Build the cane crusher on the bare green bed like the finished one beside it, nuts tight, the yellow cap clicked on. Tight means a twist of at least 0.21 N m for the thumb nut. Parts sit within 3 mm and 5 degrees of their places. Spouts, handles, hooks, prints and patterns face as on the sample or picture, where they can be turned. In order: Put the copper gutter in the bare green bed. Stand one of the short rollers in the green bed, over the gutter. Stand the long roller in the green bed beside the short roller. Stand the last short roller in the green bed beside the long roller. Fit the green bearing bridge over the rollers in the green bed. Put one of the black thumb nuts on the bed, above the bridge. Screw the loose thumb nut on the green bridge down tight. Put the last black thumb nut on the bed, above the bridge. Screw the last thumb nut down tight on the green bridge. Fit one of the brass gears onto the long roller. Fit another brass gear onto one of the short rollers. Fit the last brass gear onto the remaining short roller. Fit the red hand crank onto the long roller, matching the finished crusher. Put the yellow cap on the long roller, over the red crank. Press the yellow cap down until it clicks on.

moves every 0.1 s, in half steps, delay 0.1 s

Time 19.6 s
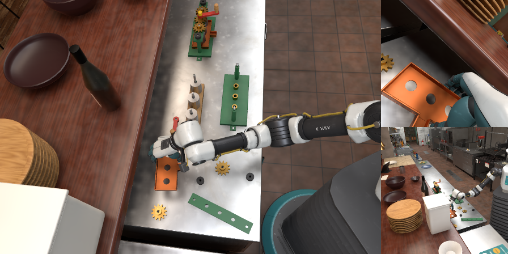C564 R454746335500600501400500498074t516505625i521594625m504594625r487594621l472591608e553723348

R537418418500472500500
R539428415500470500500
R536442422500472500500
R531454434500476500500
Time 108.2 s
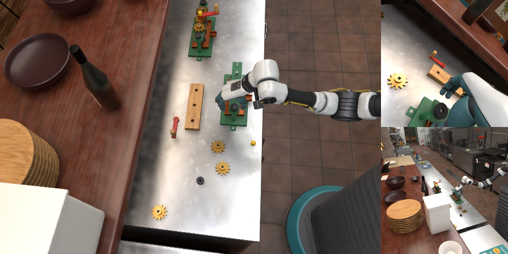C564 R515739385500600500401500513049t515510625i523574625m506574625r490540565l478540559e611723370

R508496497500448500500t500504500r500500501
R502496500500422500500t500508499i500499500m500500501r500500501l500500501
R500496500500412500500t501523496i499492498m500492498r500500497l500501498
R502494500500408500500t500503500i500501500m500499500r500501500l500500501
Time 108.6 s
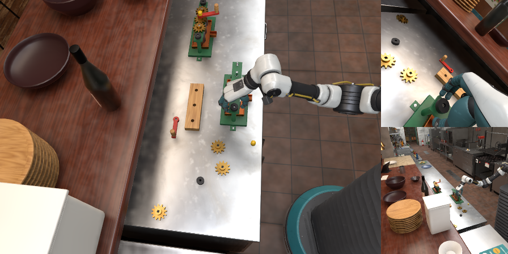C564 R516739385500600500403501477034t515522624i523570625m506571625r490540566l479539559e611718378

R502494498498408500500t500494501i501505501m500504501r500500501l500500501
R500494496498410500500t499492501i501506501
R500496498498410500500t499496500
R502494498500428502500t500499500
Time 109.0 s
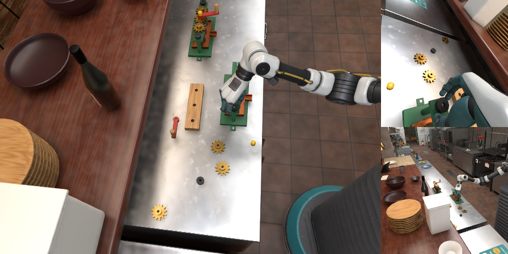C564 R516739385501600500435501424038t515520624i524573625m506573625r490540566l478539560e599707378

R504494496500460502500
hold
hold
Rt500505500i500495500m500495500
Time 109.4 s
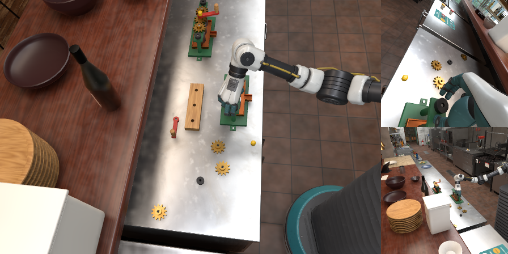C564 R516739385500600500456500410039t515520624i524574625m506573625r490540566l478539560e595703376

hold
Rt500505500i500495500m500495500
Rt500504500i500495500m500495500
Rt500503500i500495500m500495500
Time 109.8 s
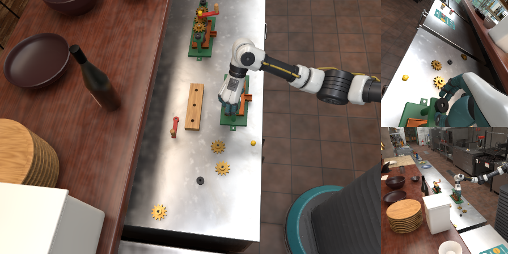C564 R516739385500600500456500410028t515525624i524568625m506568625r490540566l478539560e595703376

Rt500499500i500495500m500495500
Ri500497500m500494500
Rt500507499i499497499m500497499
Rt502522494i498491497m499492496r500501498l501500498
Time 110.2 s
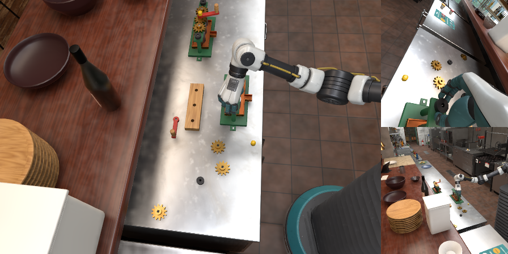C564 R516738385500600500456500410025t515524624i524564626m506563626r490540566l478539560e595703376

Rt503532488i498486495m499488493r500500497
Rt503530489m499487494r500500497l501500497
Rt504530489i498484495m500486494r500500497
Rt504530488i497484494r500500497l501500498
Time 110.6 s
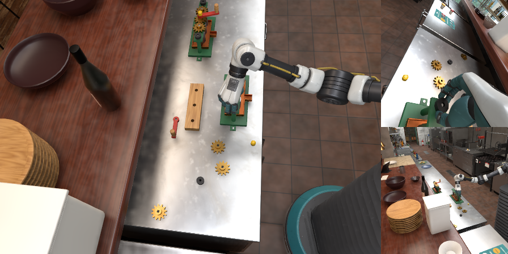C564 R516739385500600500455500410020t515528624i524564625m506562625r490540563l479539557e595703376

Rt504531488i497483494m499485493r500500497l500500498
Rt504532487m499485493r500500497l500500498
Rl500500498
Rt505533487m500485493r500501497l500501498
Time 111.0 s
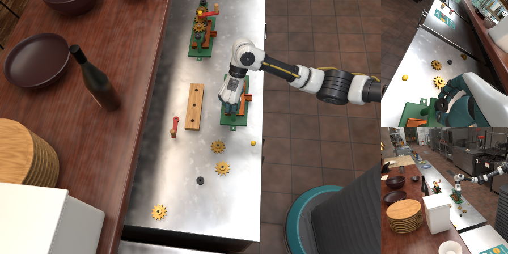C564 R516739385500600500455500410020t515528624i524564625m506562625r490540559l479539554e595703376

R502496498500520500500t505534486i497482493l500501498
R502496498500554500500
R504496498500584500500
R504496498500600500500i497483494m498484492r499501499l500501499
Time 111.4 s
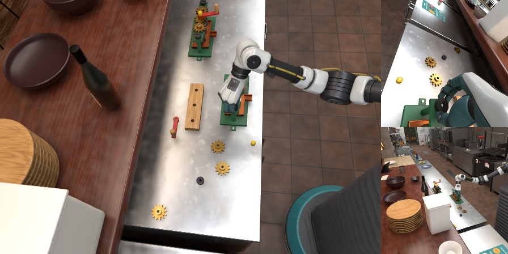C564 R516739385501600500430501428020t511528624i524562625m507563625r490541557l479540552e603710379

R502496498500604500500
R500494498500576502500t512533486i497485494m499482491r500501499l500501499
R500494500500536502500
Rt516534486r500502499
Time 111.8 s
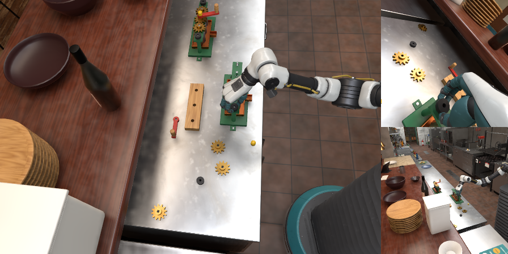C564 R516739384500600500404500470018t507529623i524560624m507563625r490542556l478542551e612718378

hold
Rt518534486
R502494500502510500500
R502494500502532500500t519535485m497481491
R502494498500554500500
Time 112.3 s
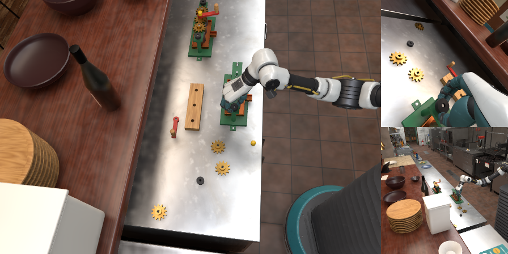C564 R516739385500600500403500475019t508528623i525561625m508563625r490543555l478542551e612719377

R502494498500564500500
R502494498500556500500t520535485i496485494m499482491
R502494498500534500500
Rt523535484
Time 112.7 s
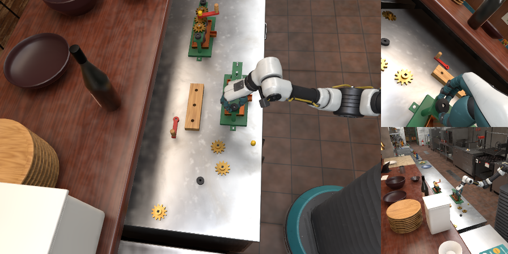C564 R516739385500600500401500511019t507529623i524561624m505563625r490543555l478542551e612723371

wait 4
R502494500
hold
hold
Rt515522493i498490497m500488495
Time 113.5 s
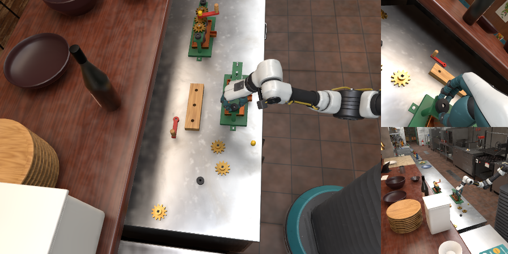C564 R516739385500600500401500512019t507528623i524561625m505563625r490543555l478542551e612723371

Rt503504499i500498499m500498499
R504492500t500498500i500502500m500502500
Rt500496500i499504500m500504500
Rt502492500i500508500m500507500r500499501l500499501
Rt506491501i500511500m501509500r500499502
Rt506495501i500509500m501506500r500498506l501498505
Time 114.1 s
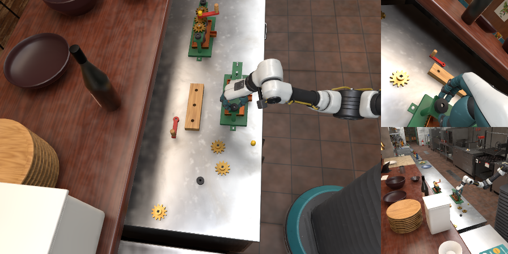C564 R516738385500600500401500514032t507522623i524568625m505569626r490543556l478541551e612723371

Rt505499501i499503501r500499504l501499504
Rt503501500r500499506
Ri500499500r500499505l501499503
Rt501501500
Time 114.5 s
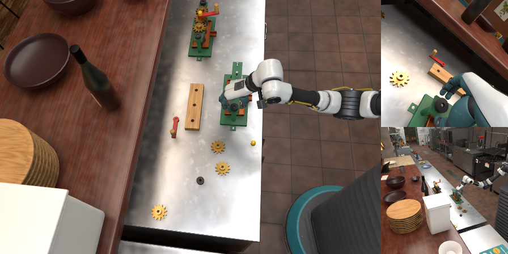C564 R516738385500600500401500514039t514519624i523574626m506574626r490541562l478540556e612723371

Rl500499502
Rt501501500r500500501l500500502
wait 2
R502498498
hold
R502498498
